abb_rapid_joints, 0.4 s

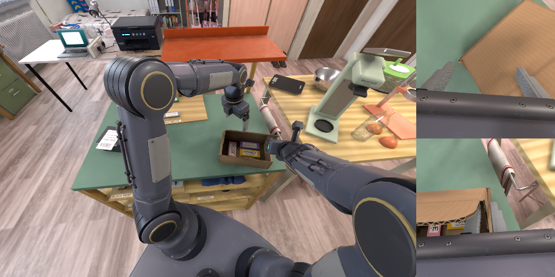R joints -72 34 -60 124 -45 -11 50, 498 -57 149, 73 23 -64, 31 -95 1, 16. L joints -28 27 -19 87 -4 63 -17, 510 124 180, 11 -15 -98, -49 -87 8, 104. Torso joints 462. Base. Camera 40 33 649, 56 27 -79, 43 -90 0
T_ROB_R: MoveAbsJ [-72.3,34.2,-60.0,124.2,-45.0,-11.4,50.2], vmax, fine, tool0;
T_ROB_R: g_MoveTo 16.1;
T_ROB_L: MoveAbsJ [-28.1,27.5,-18.7,86.8,-4.3,62.9,-16.8], vmax, fine, tool0;
T_ROB_L: g_MoveTo 104.3;
Set_torso [462.1];
Set_base [0.0,0.0,0.0];

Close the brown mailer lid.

T_ROB_R: MoveAbsJ [-75.7,29.0,-61.3,125.5,-46.2,-6.8,49.1], vmax, fine, tool0;
T_ROB_R: g_MoveTo 16.0;
T_ROB_L: MoveAbsJ [-25.4,31.2,-16.7,81.5,-2.6,69.3,-22.4], vmax, fine, tool0;
T_ROB_L: g_MoveTo 104.6;
Set_base [0.1,-0.1,0.0];
